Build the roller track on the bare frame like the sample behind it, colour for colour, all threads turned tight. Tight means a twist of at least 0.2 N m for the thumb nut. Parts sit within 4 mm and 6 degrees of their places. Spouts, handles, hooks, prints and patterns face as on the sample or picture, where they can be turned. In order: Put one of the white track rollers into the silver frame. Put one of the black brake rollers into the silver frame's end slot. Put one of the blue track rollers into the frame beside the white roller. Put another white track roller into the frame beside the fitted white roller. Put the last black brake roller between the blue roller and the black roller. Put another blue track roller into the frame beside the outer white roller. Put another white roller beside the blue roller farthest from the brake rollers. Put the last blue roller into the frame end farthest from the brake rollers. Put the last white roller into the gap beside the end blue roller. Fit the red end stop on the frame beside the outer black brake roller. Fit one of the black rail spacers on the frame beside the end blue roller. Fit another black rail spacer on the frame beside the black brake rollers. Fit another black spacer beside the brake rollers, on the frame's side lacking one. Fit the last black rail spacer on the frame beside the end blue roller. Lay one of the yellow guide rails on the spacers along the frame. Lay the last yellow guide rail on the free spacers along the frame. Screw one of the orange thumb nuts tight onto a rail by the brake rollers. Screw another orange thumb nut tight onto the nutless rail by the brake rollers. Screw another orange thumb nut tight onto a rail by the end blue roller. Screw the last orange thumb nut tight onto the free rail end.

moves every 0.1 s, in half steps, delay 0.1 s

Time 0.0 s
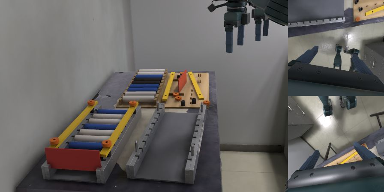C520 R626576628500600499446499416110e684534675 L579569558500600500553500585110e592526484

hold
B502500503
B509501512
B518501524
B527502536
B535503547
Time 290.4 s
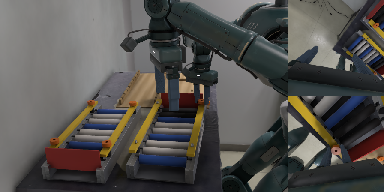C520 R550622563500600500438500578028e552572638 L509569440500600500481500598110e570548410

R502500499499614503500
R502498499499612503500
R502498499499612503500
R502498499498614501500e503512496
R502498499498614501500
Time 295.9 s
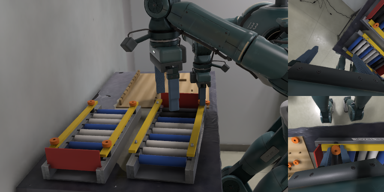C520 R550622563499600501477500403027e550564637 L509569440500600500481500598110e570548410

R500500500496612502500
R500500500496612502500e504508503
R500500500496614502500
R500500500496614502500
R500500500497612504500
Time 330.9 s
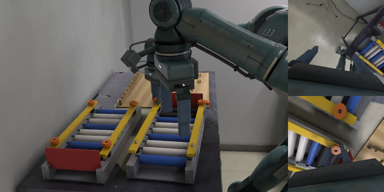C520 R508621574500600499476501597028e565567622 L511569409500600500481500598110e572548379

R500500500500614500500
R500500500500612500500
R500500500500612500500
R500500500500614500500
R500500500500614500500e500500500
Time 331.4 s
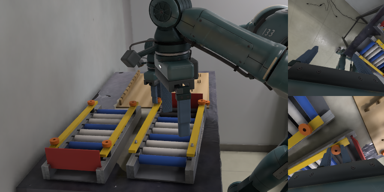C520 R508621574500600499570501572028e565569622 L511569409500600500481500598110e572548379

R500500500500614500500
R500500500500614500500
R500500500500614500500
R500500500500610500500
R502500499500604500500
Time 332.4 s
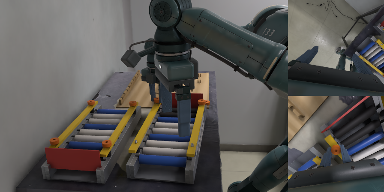C520 R508622574500600500580500440028e566571621 L511569409500600500481500598110e572548379

R500500500500464500510
R500500500500426500507
R500500500500402500500
R502500499500392500500e499486503
R500500500500388500500
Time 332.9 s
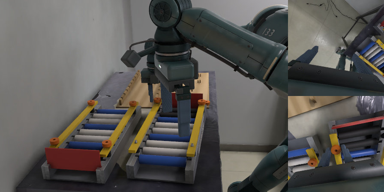C520 R508622573500600499600500499035e566570622 L511569409500600500481500598110e572548379

R500498500500388500500
R500500500500388500500
R500500500500386500500
R500500500500386500500
R500500500500386500500
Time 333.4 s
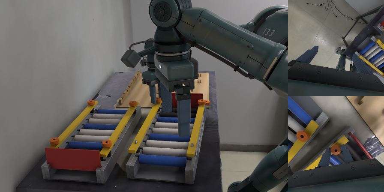C520 R508621573500600499545501589035e565568622 L511569409500600500481500598110e572548379

R500500500500386500500
R500500500500388500500
R500500500500388500500
R500500500500386500500
R500500500500386500500
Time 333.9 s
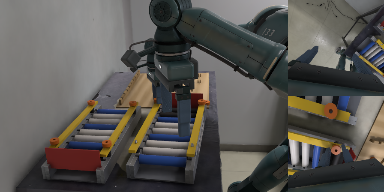C520 R508621573500600500456500590035e565567622 L511569409500600500481500598110e572548379

R500500500500388500500e502488504
R500500500500388500500
R500500500500386500500
R500500500500386500500
R500500500500388500500
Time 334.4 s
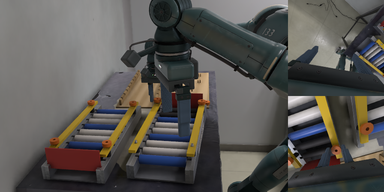C520 R508622573500600500400500510035e565565622 L511569409500600500481500598110e572548379

R500500500500388500500
R500500500500386500500
R500500500500386500500
R500500500500386500500
R500500500500388500500
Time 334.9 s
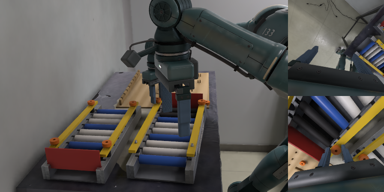C520 R508622573499600499440499420035e565565622 L511569409500600500481500598110e572548379

R498500501502388499500
R498500501502386499500
R500500500500388500500
R502500499500396500500
R500500500500410500500e501492502
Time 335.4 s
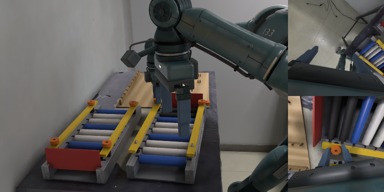C520 R508622574499600499534500406035e565564622 L511569409500600500481500598110e572548379

R500500500500444500500
R500500500500484500486
R500500500500534500500
R500500500500572500500
R500500500500596500500
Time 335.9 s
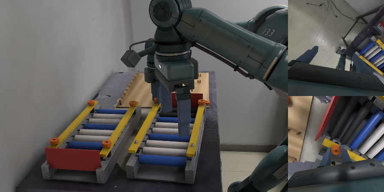C520 R508622574499600499533500406028e565564622 L511569409500600500481500598110e572548379

R500500500500608500500
R500500500500612500500
R500500500500614500490
R500500500500614500500e500498500
R500500500500614500500
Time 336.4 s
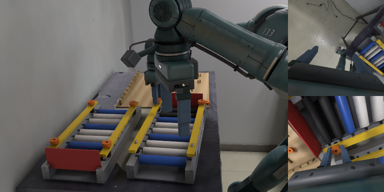C520 R508622573500600500431500428028e565565622 L511569409500600500481500598110e572548379

R500500500500612500500
R500500500500612500500
R500500500500614500500
R500500500498614501500
R500500500498614501500
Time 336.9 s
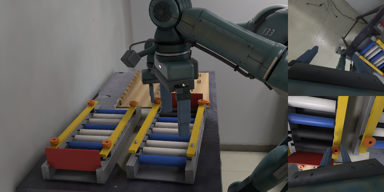C520 R508622573500600499401500511028e565566622 L511569409500600500481500598110e572548379

R500500500500612500500
R500500500500612500500e501496502
R500500500500614500500
R500500500500614500500
R502500499500614500500
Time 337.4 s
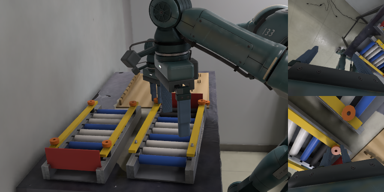C520 R508622573500600499457501590028e565566622 L511569409500600500481500598110e572548379

R502500499500614500500
R502500499500612500500
R502500499500612500500
R502500499500614500500
R502500499500614500500
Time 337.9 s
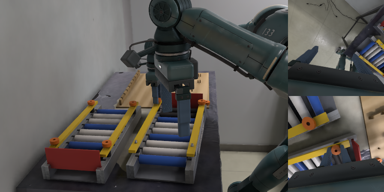C520 R508622574500600499554501584028e565568622 L511569409500600500481500598110e572548379

R502500499500612500500
R502500499500612500500
R502500499500614500500e500500500
R502500499500614500500
R502500499500612500500
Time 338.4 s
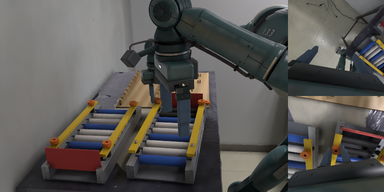C520 R508622574500600499600500498028e566570622 L511569409500600500481500598110e572548379

R501500497500604500500
R501500497500590500500
R501500497500556500500
hold
hold
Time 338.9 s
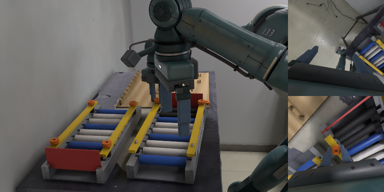C520 R508622574500600500579500439028e566571622 L511569409500600500481500598110e572548379

hold
R499500498500462500510
R499500498500426500508
R500500500500400500500
R501500502500392500500
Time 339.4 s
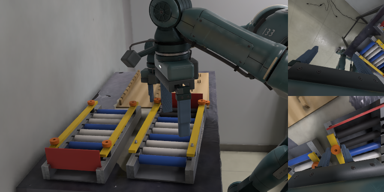C520 R508622573500600499598500479036e565571622 L511569409500600500481500598110e572548379

R501498502500388500500
R500498500500388500500
R500500500500386500500
R500500500500386500500
R500500500500386500500e498488501
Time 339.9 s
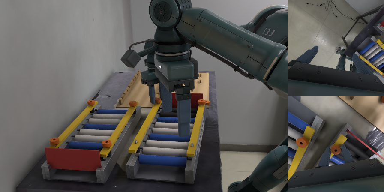C520 R508622574500600499570500572036e565569622 L511569409500600500481500598110e572548379

R500500500500388500500
R500500500500388500500
R500500500500386500500
R500500500500386500500
R500500500500386500500
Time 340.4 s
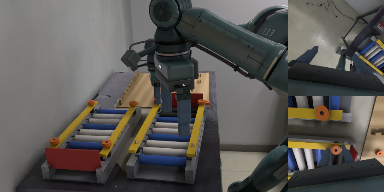C520 R508622573500600500475500597036e565567622 L511569409500600500481500598110e572548379

R500500500500388500500
R500500500500388500500
R500500500500386500500
R500500500500386500500
R500500500500386500500
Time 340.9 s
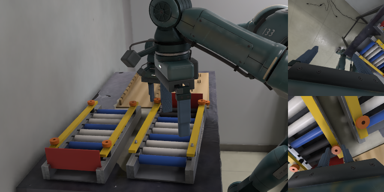C520 R508622573500600500402500520036e565566622 L511569409500600500481500598110e572548379

R500500500500386500500
R500500500500388500500e497490499
R500500500500388500500
R498500501500386500500
R500500500500386500500
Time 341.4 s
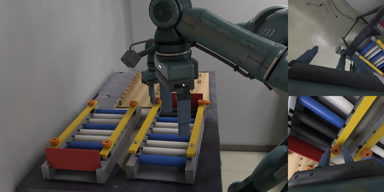C520 R508622573499600499425499434036e565565622 L511569409500600500481500598110e572548379

R500500500502388499500
R500500500502388499500
R500500500500386500500
R500500500500388500500
R500500500500396500500
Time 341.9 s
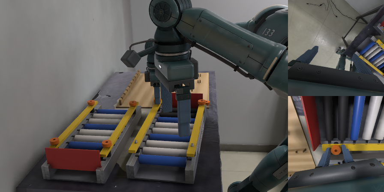C520 R508622574499600499526500403036e565564622 L511569409500600500481500598110e572548379

R500500500500410500500
R500500500500444500500
R500500500502484499486
R500500500500532500500
R500500500500572500500e500498500
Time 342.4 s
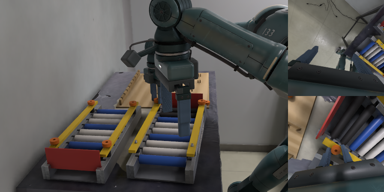C520 R508622574499600499542500409028e565564622 L511569409500600500481500598110e572548379

R500500500500598500500
R500500500500608500500
R500500500500612500500
R500500500500612500490
R500500500500614500500e500500500
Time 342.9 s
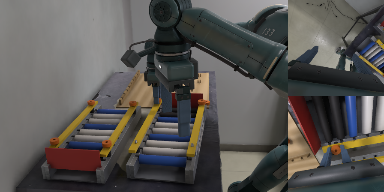C520 R508622574500600500457500410028e565565622 L511569409500600500481500598110e572548379

R500500500498614501500
R500500500498614501500
R500500500498612501500
R500500500498614501500
R500500500500614500500
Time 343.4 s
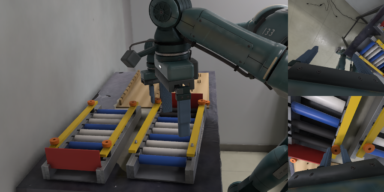C520 R508622574500600500401500490028e565566622 L511569409500600500481500598110e572548379

R500500500501614502500
R500500500501612502500e501496502
R500500500501612502500
R500500500501614502500
R500500500501614502500
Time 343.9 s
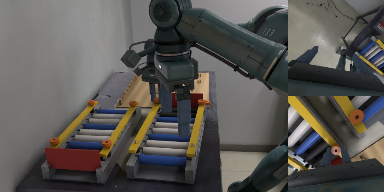C520 R508622574500600499439501579028e565566622 L511569409500600500481500598110e572548379

R500500500501614502500
R500500500501612502500
R500500500501612502500
R500500500501614502500
R500500500500614500500
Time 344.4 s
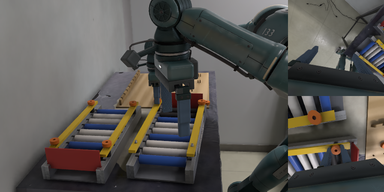C520 R508622574500600499535501593028e565568622 L511569409500600500481500598110e572548379

R500500500500614500500
R500500500500614500500e500500500
R500500500500612500500
R500500500500612500500
R500500500500614500500
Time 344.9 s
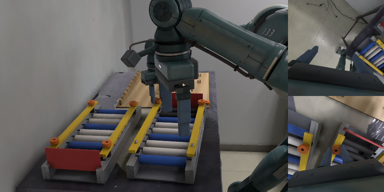C520 R508622574500600499598501519028e566569622 L511569409500600500481500598110e572548379

R502500499500612500500
R502500499500604500500
R500500500500590500500
R500500500500556500500
R500500500500522500500
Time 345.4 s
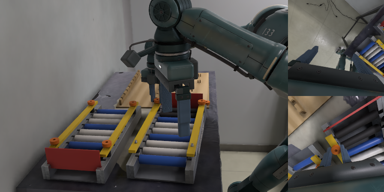C520 R508622574500600500581500441028e566571621 L511569409500600500481500598110e572548379

hold
hold
R502500499500464500510
R502500499500428500508
R500500500500404500500
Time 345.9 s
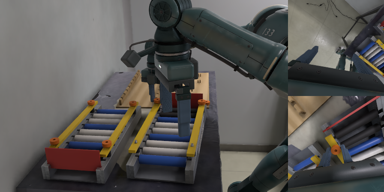C520 R508622573500600499595500469036e566571622 L511569409500600500481500598110e572548379

R498500501500396500500
R498500501500392500500e499486503
R500500500500392500500
R500500500500390500500
R502500499500390500500
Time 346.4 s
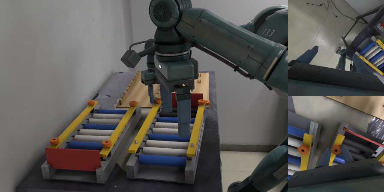C520 R508622573500600499585501553036e565569622 L511569409500600500481500598110e572548379

R500500500500390500500
R500500500500390500500
R500500500500390500500
R500500500501392502500
R500500500501392502500
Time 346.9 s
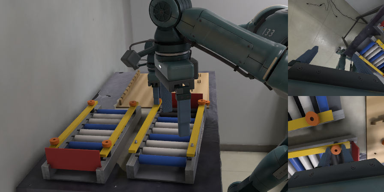C520 R508622573500600499502501600036e565568622 L511569409500600500481500598110e572548379

R500500500500390500500
R500500500500390500500
R500500500500390500500
R500500500500390500500
R498500501500390500500e497488499
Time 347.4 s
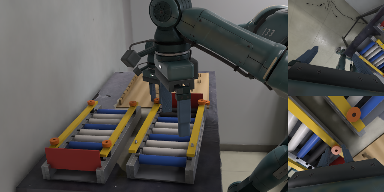C520 R508622573499600499418500557036e565567622 L511569409500600500481500598110e572548379

R500500500500392500500
R500500500500392500500
R500500500502390499500
R500500500502390499500
R500500500500390500500
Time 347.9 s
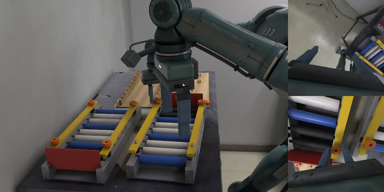C520 R508622573500600500407500463036e565565622 L511569409500600500481500598110e572548379

R500500500500390500500
R500500500500390500500
R500500500500390500500
R500500500500392500500
R500498500500392500500
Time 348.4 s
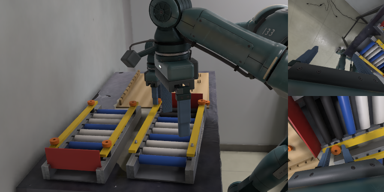C520 R508622574499600499480499402036e565564622 L511569409500600500481500598110e572548379

R500500500500398500500
R500500500500414500500
R500500500502448499500
R500500500502486499485
R500500500500534500500
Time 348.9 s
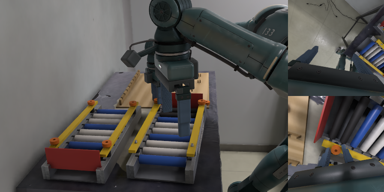C520 R508622573500600500538500408030e565564622 L511569409500600500481500598110e572548379

R500502500498572501500e501496502
R500502500500598500500
R500502500500610500500
R500502500498614501500
R500502500498616501490
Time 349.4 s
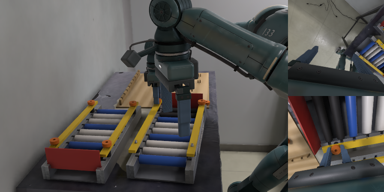C520 R508622574500600500457500410028e565564622 L511569409500600500481500598110e572548379

R500502500498616501500
R500502500498616501500
R500502500498616501500
R500502500499616503500
R500502500501616502500
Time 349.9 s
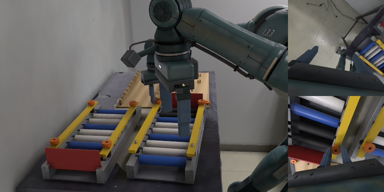C520 R508622574500600500400500492028e565566622 L511569409500600500481500598110e572548379

R500502500501616502500e500498500
R500502500501616502500
R500502500501616502500
R500502500501616502500
R500502500501614502500
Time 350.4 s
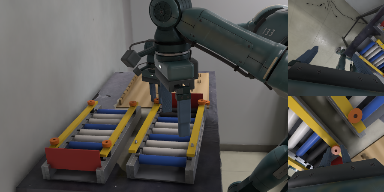C520 R508622574500600499443501582028e565567622 L511569409500600500481500598110e572548379

R500502500501606502500
R500502500501598502500
R500502500501586502500
R500500500500486500500
hold
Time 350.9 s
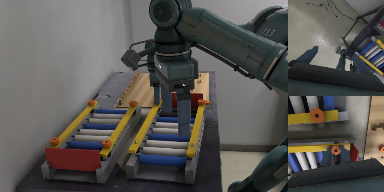C520 R508622574500600499500501600028e566568622 L511569409500600500481500598110e572548379

hold
hold
hold
R500500500500508500500
R500500500500518500500
R500500500500518500500
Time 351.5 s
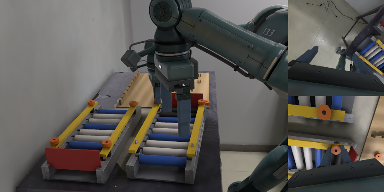C520 R508622574500600499493501600028e565568622 L511569409500600500481500598110e572548379

hold
R500500500500506500500
hold
R500500500500504500510
R500500500500504500509
hold
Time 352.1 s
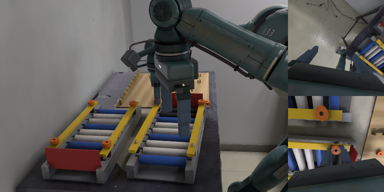C520 R508622574500600499497501600036e566568622 L511569409500600500481500598110e572548379

hold
R500498500
R500490500
R501478502
R506460515500498500500
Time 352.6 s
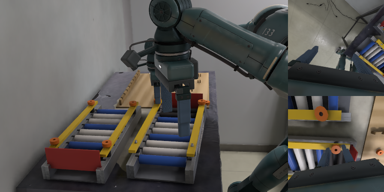C520 R508619574500600499498501600037e566567622 L511569409500600500481500598110e572548379

R514448531500494500504
R527454558500488500500
R538468579502484499500
R545480592499482498500
R546490593499482498500
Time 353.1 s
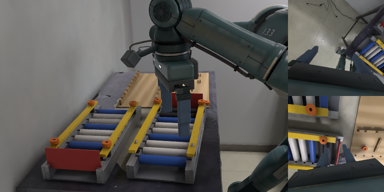C520 R515610590500600499487501599041e577563632 L511569409500600500481500598110e572548379

R546500593502482499500
R546506593502482499500
R545516592500480500500
R544528590500482500500
R538550579502484499500
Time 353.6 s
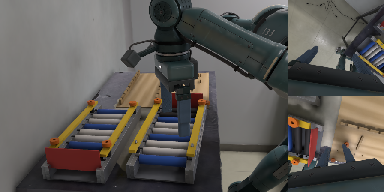C520 R527613614500600499470501596041e598562640 L511569409500600500481500598110e572548379

R532568564502488499500
R521576543500492500500
R511570524500494500500
R505552509
R501532502
